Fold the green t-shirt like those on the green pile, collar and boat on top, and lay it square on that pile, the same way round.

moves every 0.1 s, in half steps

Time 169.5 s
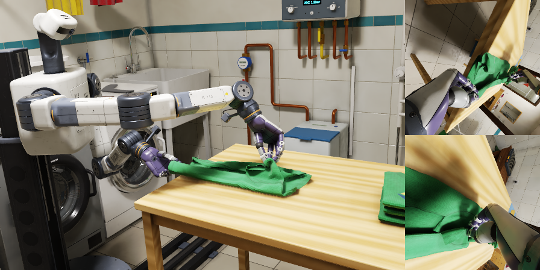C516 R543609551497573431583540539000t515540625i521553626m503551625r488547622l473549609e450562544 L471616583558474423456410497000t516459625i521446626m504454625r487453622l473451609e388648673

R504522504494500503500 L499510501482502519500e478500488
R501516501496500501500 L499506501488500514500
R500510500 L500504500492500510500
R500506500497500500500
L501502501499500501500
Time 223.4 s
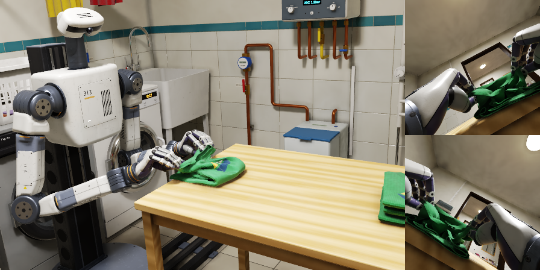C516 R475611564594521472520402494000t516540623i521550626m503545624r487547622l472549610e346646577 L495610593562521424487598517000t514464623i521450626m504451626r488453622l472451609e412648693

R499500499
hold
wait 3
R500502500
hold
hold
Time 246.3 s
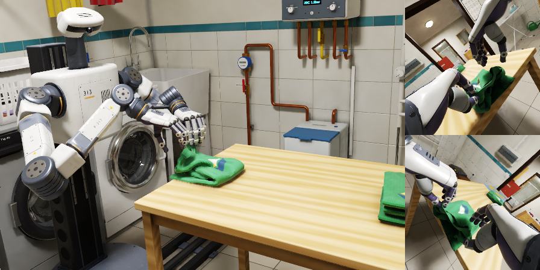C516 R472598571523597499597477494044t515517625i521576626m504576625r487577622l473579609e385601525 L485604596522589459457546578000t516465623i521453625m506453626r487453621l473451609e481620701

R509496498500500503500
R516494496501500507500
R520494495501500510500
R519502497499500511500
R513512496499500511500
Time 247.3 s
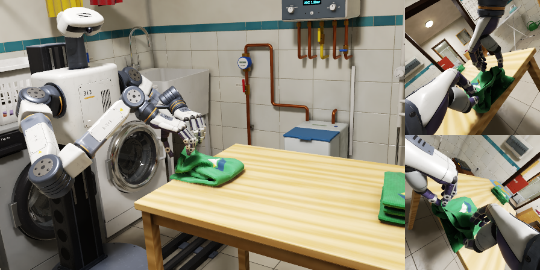C516 R476603571515599499599485494044t515517625i521576626m504576625r487577622l473579609e389601527 L485604596522589459458546578000t516465623i521453625m506453626r487453621l473451609e481620701

R500512500
hold
hold
hold
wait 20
R499504499t500504500i500496500m500497500r500496500l500496500
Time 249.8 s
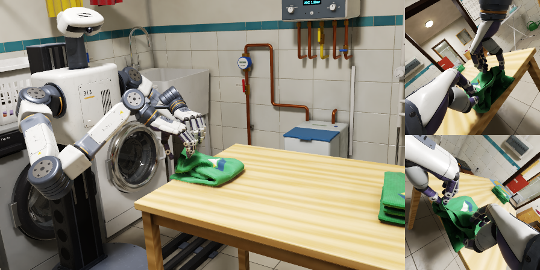C516 R476605571515599499599485494044t515517625i521576626m504576625r487577622l473579609e388601527 L485604596522589459457546578000t516465623i521453625m506453626r487453621l473451609e481620701

R499508499501502501500t500506500i500495500m500495500r500495500l500494500
R499510499i500495500r500495500l500494500
R501510499t500505500i500494500m500495500r500495500l500494500
Rt500505500i500494500m500495500r500495500l500495500
R500504500t500505500i500494500m500495500r500495500l500495500
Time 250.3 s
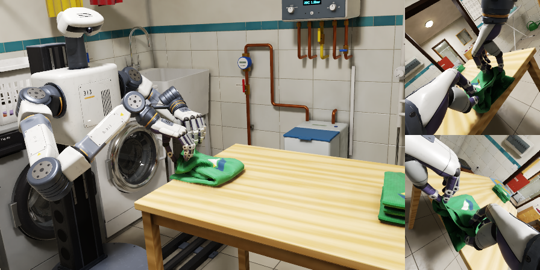C516 R476607570514599500599486493027t515526625i521567626m504568625r487568622l473569609e388602527 L485604596522589459457546578000t516465623i521453625m506453626r487453621l473451609e481620701

Rt500506500i500494500m500495500r500495500l500495500
Rt500506500i500494500m500495500r500495500l500495500
Rt500505500i500494500m500495500r500495500l500495500
Rt500506500i500494500m500495500r500495500l500496500
Rt500506500i500494500m500495500r500495500l500496500
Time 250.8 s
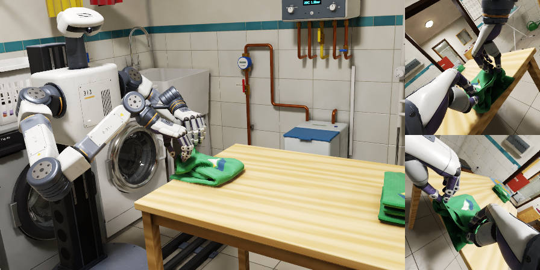C516 R476607570514599499599486493010t515534625i521558626m504560625r487560622l472562609e388602527 L485604596522589459457546578000t516465623i521453625m506453626r487453621l473451609e481620701

Rt500506499i500494499m500495500r500495500l500496500
Rt500506499i500493499m500495500r500495500l500496500
Rt500505500i500494500m500495500r500495500l500495500
Rt500504500i500495500m500495500r500494500l500495500
Rt500507500i500494499m500495500r500494500l500495500
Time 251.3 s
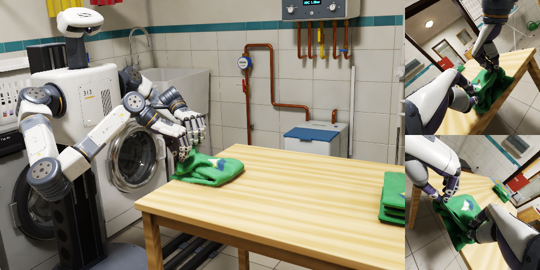C516 R476607570514599499599486493000t515538626i521552626m504553626r487552622l472554609e388602527 L485604596522589459457546578000t516465623i521453625m506453626r487453621l473451609e481620701

Rt500508499m500495500r500494500l500495500
Rt500505499i500497499l501495500
Rt502518493i499489496m500496497
Rt504531485i498482492m500492495
Rt506540478i497477489m501490494
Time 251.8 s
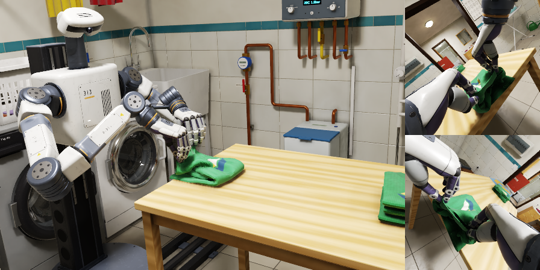C516 R476607570514599499599486493000t514541625i520551626m504551626r487547622l473549609e388602527 L485604596522589459457546578000t516465623i521453625m506453626r487453621l473451609e481620701

Rm501489494
Rt506538479i498477489
hold
hold
R499498501500500497500 L500500500499500499500
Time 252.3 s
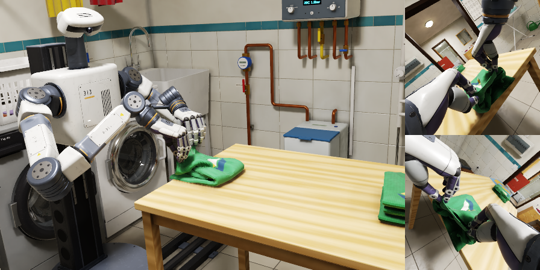C516 R476607570514599500599486493000t514542624i522549625m504551626r487547622l473549609e388602527 L485604596522589459457547578000t516465623i521453625m506453626r487453621l473451609e481620701

R496498501499500493500
R491500502498500489500 L499502501496500498500
R489500502498502483500 L497504503494500497500
R487498504500502479500e465514494 L496504504494500497500
R486500505498502477500 L496502504493500495500e492504515
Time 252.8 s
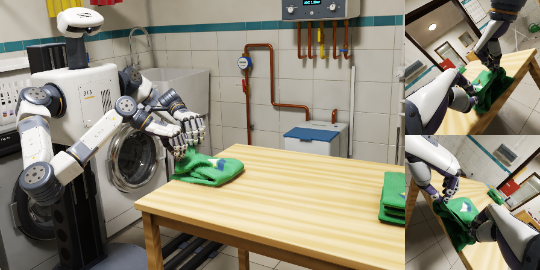C516 R474606571527596498596473493000t514542624i522548625m504551626r487547622l473549609e382605526 L485604596524586456459550576000t516465623i521453625m506453626r487453621l473451609e479621703

R484500506497502476500 L494504503493498495500e491506517
R484502506498502474500 L494506503493498495500
R484502506498502474500 L496506504492498497500
R483502505498502474500 L496506504492500497500
R484502506497504476500 L496508504489498494500
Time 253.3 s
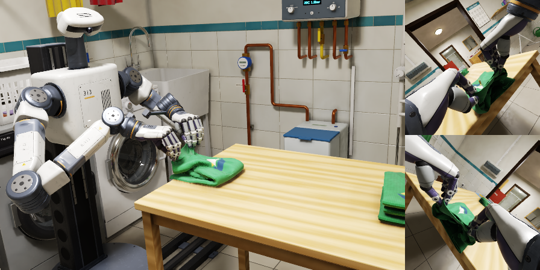C516 R471606572547588495588453492000t513542624i522548625m504551625r487547622l473549609e371611527 L484606597528582450460557572000t516465623i521453625m506453626r487453621l473451609e476623708

R484504506497504476500 L493508504488498492500
R484508506497504476500 L491508505485498492500
R483508505498504474500 L491508505485498492500
R481510506498502474500 L491510505485498489500
R483510508497502476500 L488510505485498489500
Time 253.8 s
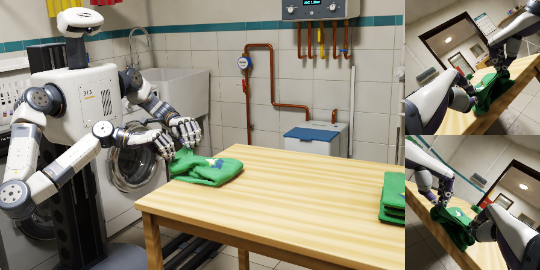C516 R467608574565576492575435491000t513542624i522548625m504551625r487547622l473549609e359619531 L482608598535573441463569563000t516465623i521453624m506453626r487453621l473451609e468628714

R484510506497504479500 L488508505488498492500
R488510505498504483500 L491508505489498494500
R491508502499502487500 L496506504493498495500
R496506501499500493500 L497504503494498497500
R497502500499500496500
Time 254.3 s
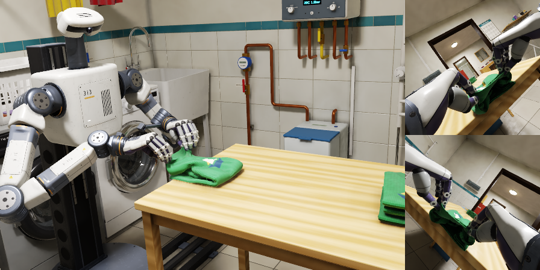C516 R465609575573568489567426491000t513542624i522548625m504551625r487547622l473549609e350624537 L480609599539567436465575557000t516465623i521453624m506453626r487453621l473451609e460632717

hold
R500500500
hold
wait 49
R499502501502500496500 L499504501497500497500
R499504501500502492500 L497506500493500495500
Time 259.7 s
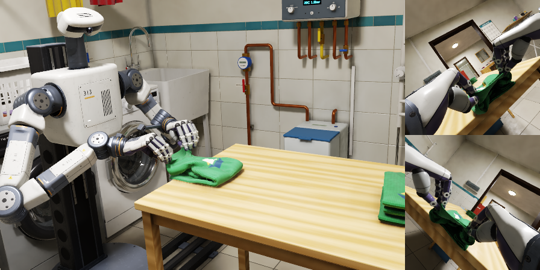C516 R465609575574566489565425490000t513542624i522548625m504551625r487547622l473549609e349625537 L480609599540566436466576556000t516465623i521453624m506453626r487453621l473451609e459633718

R496508501498502486500 L497510500488498492500
R496510501497502481500e469524531 L499510501483496491500
R494514503497504476500e461530544 L497514503481496488500
R496516504497504473500e458538560 L497516503479496486500
R494516505497504473500 L497518503478496485500
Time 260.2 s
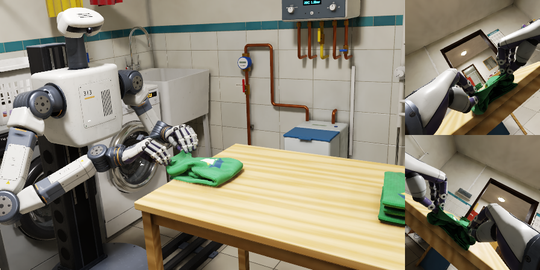C516 R465612575585551485550414491000t513542624i522548625m504551625r487547622l473549609e341631547 L480612599547551428472586543000t516465623i521453624m506453626r487453621l473451609e444639720

R493516504497504473500 L496518501477496486500
R494512503495504474500 L496514501479496486500
R496514501495504480500 L497514503484498488500
R499510501496502487500 L499510501489498491500
R499508501498502491500 L500508500493498495500
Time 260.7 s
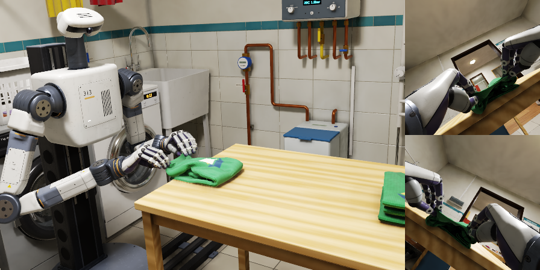C516 R464614576592536482535407493000t513542624i522548625m504551625r487547622l473549609e333640567 L479614599553535423480594529000t516465623i521453624m506453626r487453621l473451609e417645715

L500502500
R500500500500500497500
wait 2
R500500500
hold
Ri497481490 Lt504468485
Rt505527486i498489495m501496497r500505500l498505501 Lt503475490i498511495m498505496r500495501l498496501
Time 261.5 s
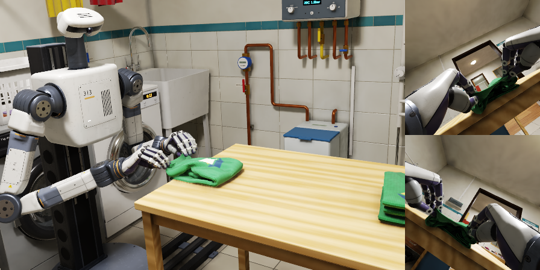C516 R464614576592534481533406493000t513543624i522548625m504551625r487547622l473549609e332641571 L479614599553535423481594529000t516465623i521453624m506453626r487453621l473451609e413645713

Rt503503497i500508501m500510500r499518502l497516502 Lt500495498i500492501m498489500r500489501l498487501
R497500500t502481500i500523501m500517500r499527502l499523501 L499500501t499513501i500477501m499476500r500479501l500479501
R497498500t502474501i500525500m500521500r500517499 Lt499519501i498475500m500479500r500479500l501478499
R497498500t501476501i499519499m500515500r501507498l502509499 Li498481500m500486500
Rt500490500i499508499m500507500r501504498l502507499 L499498501t500508501i499491500m500492500r500492499l501493499
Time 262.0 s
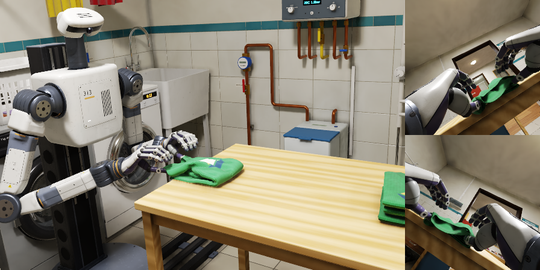C516 R463614576592534481533406493037t515521624i522573625m504573625r487571622l471572610e332641571 L479614599553535423481594529035t515479624i521428625m504430625r487429622l472426610e413645713

R497500500i499501500l501505499 Lt500502500m500496500
Rr500503500
Rt500501500 L499500501497500500500t500499500
hold
R497498500 L499500501
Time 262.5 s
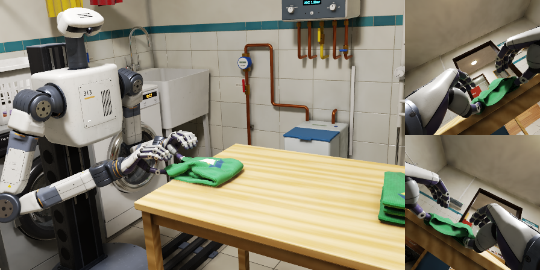C516 R463614576592534481533406493040t515519624i521574625m504574625r487575622l472577609e332641571 L479614600553534422481594527040t515481624i521425625m504426625r487425621l473423609e411645713

L499498501
L500498503
R499500501
L499500501
hold
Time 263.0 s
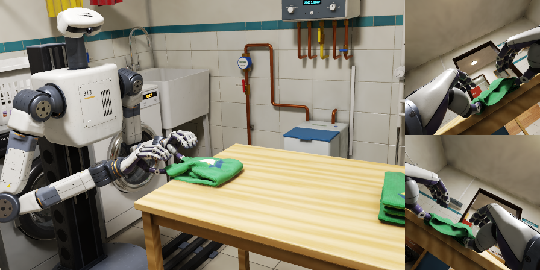C516 R462614576592534481533406493040t515519624i521574625m504574625r487575622l472577609e331641571 L479614600553534422481594528040t515481624i521425625m504426625r487425621l473423609e411645713

hold
hold
hold
R494500497 L501500504
R490502495 L501502510
R483502494 L501502518
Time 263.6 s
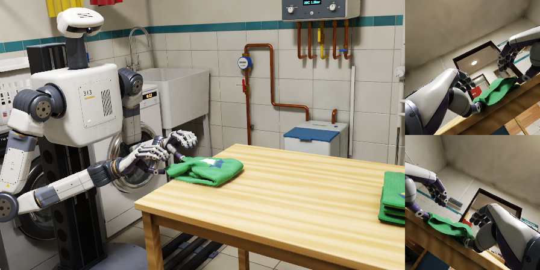C516 R461614575592534481533406493040t515519624i521574625m504574625r487575622l472577609e330641571 L478614601553534422481594527040t515481624i521425625m504426625r487425621l473423609e411645714

R479504492 L500504524
R475504488499500501500 L503504530501502499500
R474504483 L504504531
R474500478 L510502532503500500500
R477500475501500501500 L514500530
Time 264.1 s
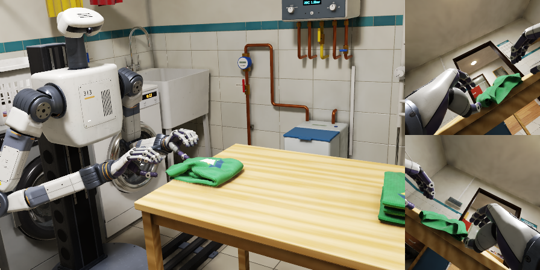C516 R455615571592534481534406493040t515519624i521574625m504574625r487575622l472577609e323638570 L480615609553535422481594529040t515481624i521425625m504426625r487425621l473423609e409642720

R481498471501500504500 L519496529503500503500
R483496470501500507500 L520496528504500504500
R483492470501500507500e482470454 L523492528506500503500
R484492471e484470455 L523492525506500503500
R488492473501500504500e488472460 L520492522506500503500
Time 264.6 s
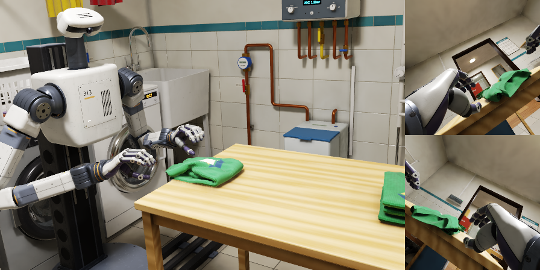C516 R450613564590539482538408492040t515519624i521574625m504574625r487575622l472577609e317631562 L485613616551539424478592532040t515481624i521425625m504426625r487425621l473423609e418638730

R493492477501500504500 L516492515
R495494486 L512494510501498501500
R496498490 L508496506
L504498504
hold
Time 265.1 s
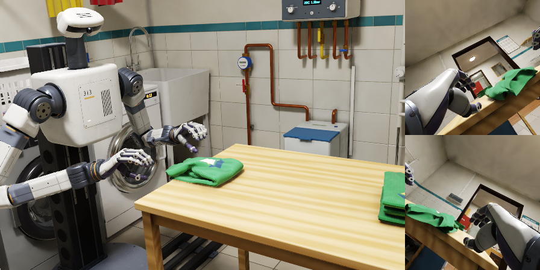C516 R449612561590540482540409492040t515519624i521574625m504574625r487575622l472577609e316628557 L487612618552540424477592533040t515481624i521425625m504426625r487425621l473423609e422636734

R500500500
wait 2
R503488497
R507472496499502499500
R515452492
R520438490499504496500
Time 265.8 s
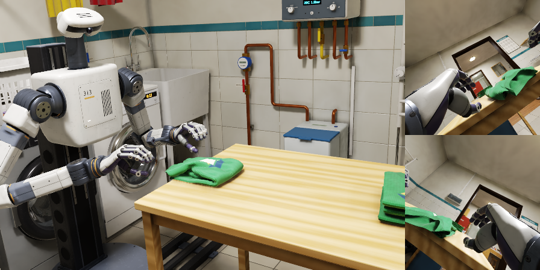C516 R451607560590540481539408492040t515519624i521574625m504574625r487575622l472577609e319626552 L487612618552540424477592533040t515481624i521425625m504426625r487425621l473423609e422636734

R528426483499504493500
R536420480499504493500e567482436
R549422474501506501500e587466420
R561430472502508511500e603456417
R571436471505508517500e614452426
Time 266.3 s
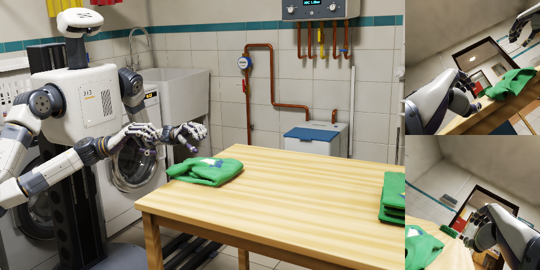C516 R461589554589540477538408490040t515519624i521574625m504574625r487575622l472577609e337620535 L487612618552540425477592533040t515481624i521425625m504426625r487425621l473423609e422636734

R578442472506508522500
R582448474506506522500
R586454473506506522500
R589460473506506522500
R590468471506508522500
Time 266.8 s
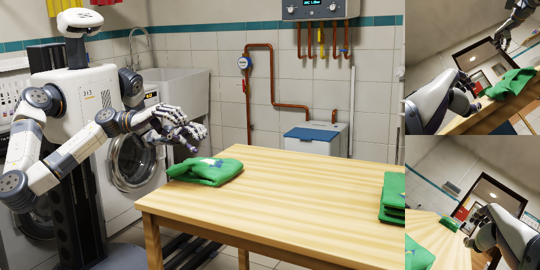C516 R479578548579555474552416483040t515519624i521574625m504574625r487575622l472577609e367608524 L487612618552540425477592533040t515481624i521425625m504426625r487425621l473423609e422636734

R593474472508508520500e603452498
R595482470508508520500
R595490467508506520500
R595496467508506520500
R595498467509506519500
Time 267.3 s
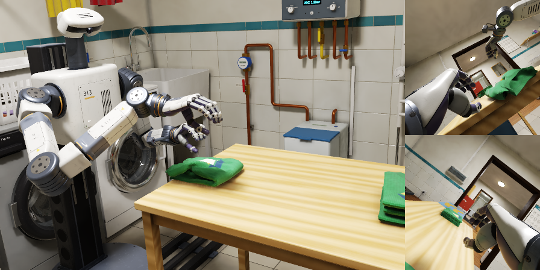C516 R504574539565572474567430474040t515519624i521574625m504574625r487575622l472577609e391597526 L487612618552540425477592533040t515481624i521425625m504426625r487425621l473423609e422636734

R598498468508506517500
R598500468508506517500e579448530
R595500467508506517500
R594498466509506516500
R595500467508506515500
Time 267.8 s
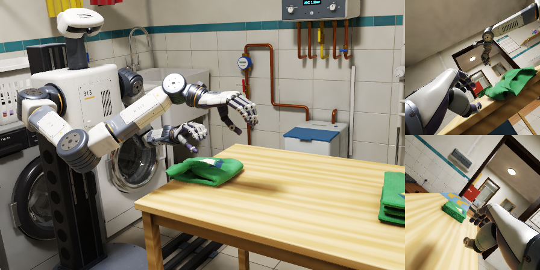C516 R528574531551583477576444466040t515519624i521574625m504574625r487575622l472577609e411584534 L487612618552540425477592533040t515481624i521425625m504426625r487425621l473423609e423636734

R585502471506506513500
R570500476505506512500
R549500482504504507500
R533502489501502504500
hold
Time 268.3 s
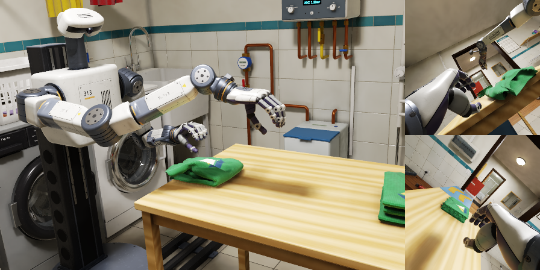C516 R543574526542589479580454461040t515519624i521574625m504574625r487575622l472577609e425571546 L487612618552540424477592533040t515481624i521425625m504426625r487425621l473423609e423636734

hold
hold
hold
hold
R501500499
hold
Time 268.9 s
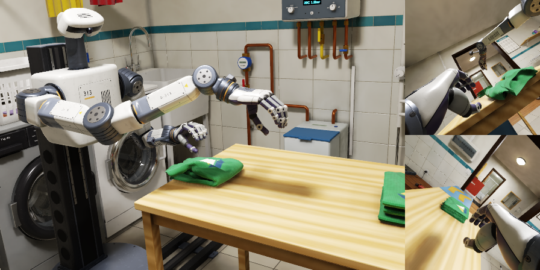C516 R544574526542588479580453461040t515519624i521574625m504574625r487575622l472577609e426570547 L487612618552540424477592533040t515481624i521425625m504426625r487425621l473423609e423636734

Le500498500
Le492502494
Le485506489
Le482508486
Le484508488
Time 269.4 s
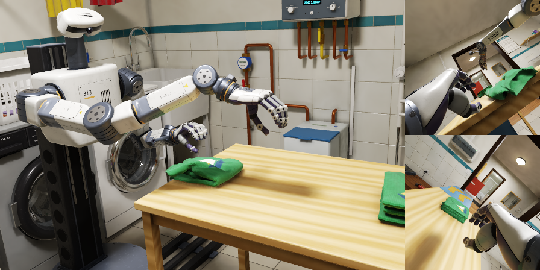C516 R544574526542588479580453461040t515519624i521574625m504574625r487575622l472577609e426570547 L487612618552540425477592533040t515481624i521425625m504426625r487425621l473423609e420637732

Le484506488
Le484506488
Le485506489
Le486506488
Le486506488
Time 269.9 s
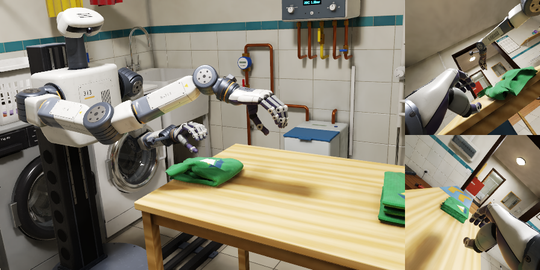C516 R544574526542588479580453461040t515519624i521574625m504574625r487575622l472577609e426570547 L487612618552540424477592533040t515481624i521425625m504426625r487425621l473423609e417638730

Le486506488
Le486506488
Le485506487
Le482506484
Le480506481
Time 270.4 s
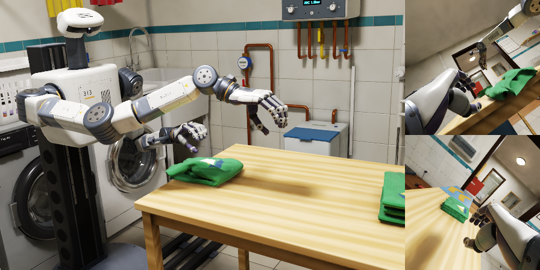C516 R544574526542588479580453461040t515519624i521574625m504574625r487575622l472577609e426570547 L487612618552540424477591533040t515481624i521425625m504426625r487425621l473423609e413640726

Le477508478
Le473508473
Le476508473
L500500500
hold
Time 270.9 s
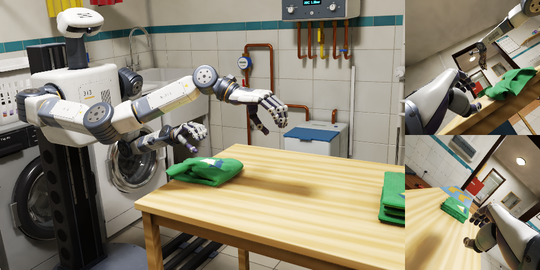C516 R544574526542588479580453461040t515519624i521574625m504574625r487575622l472577609e426570547 L487612618552540424477592533040t515481624i521425625m504426625r487425621l473423609e407642721

hold
R499500499
B500500501
R497500497500502500500
R496500496 B500500502
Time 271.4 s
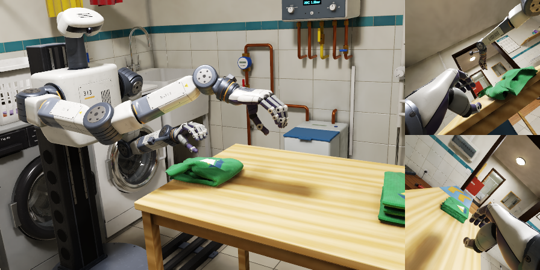C516 R544574526542588479579453461040t515519624i521574625m504574625r487575622l472577609e426570547 L487612618552540425477592533040t515481624i521425625m504426625r487425621l473423609e407642721

R493500493 B500500503
R492500488500502500500 B500500504
R492500488 B500500505
R491502487500502500500 B500500506
R488502484500502500500 B500500506
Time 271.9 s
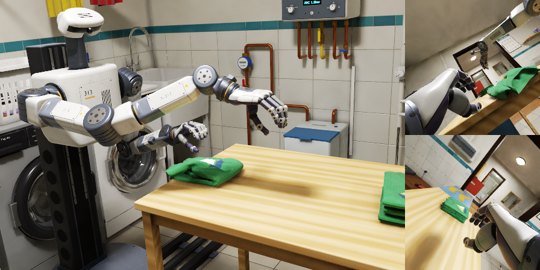C516 R544574526542588479579453461040t515519624i521574625m504574625r487575622l472577609e426571546 L488612620553540425477592533040t515481624i521425625m504426625r487425621l473423609e406642722

R487500482500504500500 B500500507
R485498481 B500500508
R484498479500504500500 B500500509
R484500477 B500500509
R483500475500504500500 B500500510
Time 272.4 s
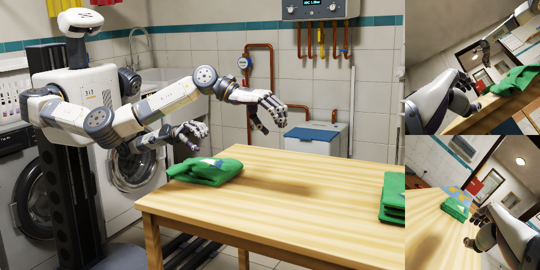C516 R544574526542588479579453461040t515519624i521574625m504574625r487575622l472577609e426573544 L489612623555540427476592532040t515481624i521425625m504426625r487425621l473423609e404642723

R479502471501506501500 B500500511
R477500472e483502478 B500500512
R476500471500504500500e479502474 B500500513
R476500468500506500500 B500500513
R475500466500506500500 B500500514
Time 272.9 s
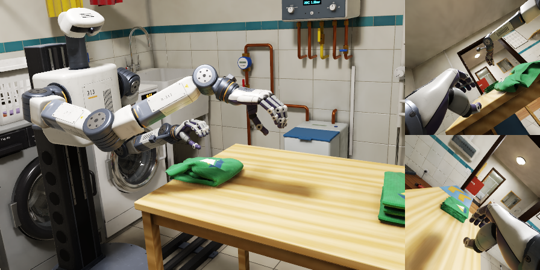C516 R543574525541589479579454461040t515519624i521574625m504574625r487575622l472577609e427574541 L490612629558540430474592531040t515481624i521425625m504426625r487425621l473423609e401642724

R473500465500506500500 B500500514
R472500463500506500500 B500500515
R471500459500508500500 B500500516
R469500458500508500500 B500500517
R468500459500508500500 B500500518
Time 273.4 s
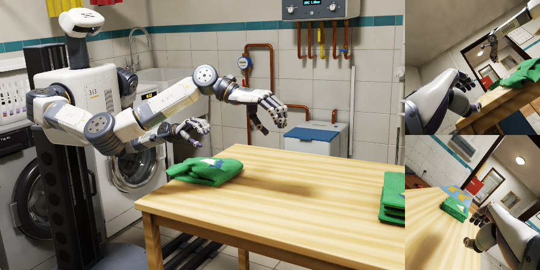C516 R543574525542588479579453461040t515519624i521574625m504574625r487575622l472577609e428576538 L491612635562540433473592530040t515481624i521425625m504426625r487425621l473423609e397642725

R467502457500506500500 B500500518
R467500455500506500500 B500500518
R465500453500508500500 B500500519
R464500454500508500500 B500500520
R461500452500508500500 B500500520
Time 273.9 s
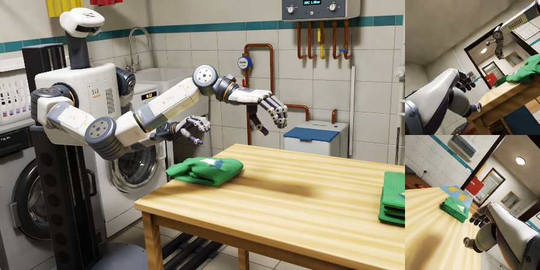C516 R543574526542588479579453461040t515519624i521574625m504574625r487575622l472577609e429578536 L492612644567540437471592528040t515481624i521425625m504426625r487425621l473423609e392642727

R461500449500508500500e469502469 B500500521
R460500447500510500500e469500469 B500500521
R460500447500510500500e466502469 B500500522
R459502446500510500500 B500500522
R459500446500510500500 B500500523
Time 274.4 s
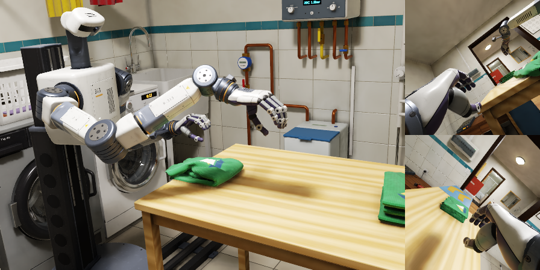C516 R543574525542588479579453461040t515519624i521574625m504574625r487575622l472577609e430579532 L492612653571540443469592525040t515481624i521425625m504426625r487425621l473423609e386642728

R457500444500510500500 B500500523
R456500443500510500500 B500500524
R456502443501510501500 B500500524
R454500441501510501500 L500500500501500501500 B500500524
R453500440500510500500 B500500524
